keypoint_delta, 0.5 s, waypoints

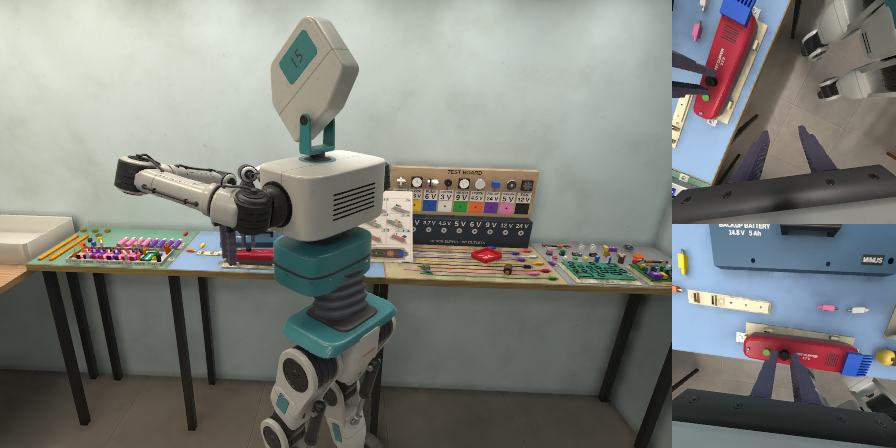R -307 626 1429, -1 99 -12, 100 1 -4, 24. L -337 605 1259, 0 100 -1, 54 -1 -84, 53. Base. Camera 712, 1 35 94, 100 -2 0

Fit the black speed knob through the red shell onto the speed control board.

R499416500462500502542500498 L500500500 B500500500
